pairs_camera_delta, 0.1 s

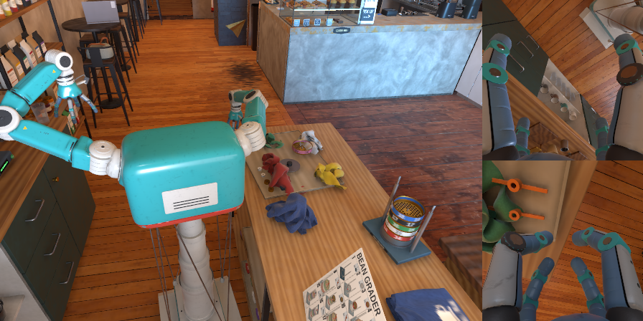R -33 -186 1891, -2 81 58, -96 -19 23, 33, tips 0 -23 123, 23 0 123, 0 23 123, -23 0 123. L -666 -194 1285, -2 81 59, 95 -16 25, 126, tips 0 73 123, 73 0 123, 0 -73 123, -73 0 123. Base. Camera 1073, 2 -81 -59

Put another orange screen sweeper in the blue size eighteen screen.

R: position x=+46 y=+13 z=+6 rotation rx=-0.2 ry=+6.5 rz=+4.7 grip=+1 thumb thumb_x=+0 thumb_y=+0 thumb_z=+0 index index_x=+0 index_y=+0 index_z=+0 middle middle_x=+0 middle_y=+0 middle_z=+0 ring ring_x=+0 ring_y=+0 ring_z=+0 | L: position x=+0 y=+0 z=+0
